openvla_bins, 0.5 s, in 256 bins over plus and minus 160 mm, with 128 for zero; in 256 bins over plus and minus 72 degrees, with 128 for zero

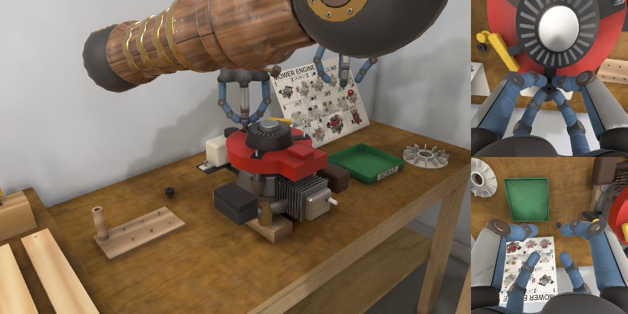R 312 -233 1150, 4 89 45, -98 -5 19, 65, tips 0 -42 178, 42 0 179, 0 42 179, -42 0 179. L 25 -108 1079, 4 89 45, 0 45 -89, 20, tips 0 20 177, 20 1 177, 1 -19 177, -19 -1 177. Base. Camera 1373, -4 -89 -45

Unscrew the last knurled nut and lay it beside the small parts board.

128 128 128 128 128 128 84 128 128 128 128 128 128 128 128 128 128 128 128 128 128 128 124 46 87 6 128 127 127 128 128 128 128 128 128 128 129 128 128 128 128
